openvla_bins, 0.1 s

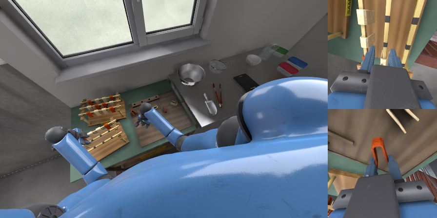R -148 129 865, -15 59 79, 88 44 -16, 29. L -491 197 701, -4 36 93, 44 85 -31, 35. Base. Camera 878, 0 -51 -86

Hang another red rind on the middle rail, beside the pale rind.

128 125 127 134 118 120 72 142 115 134 131 136 136 95 128 128 128
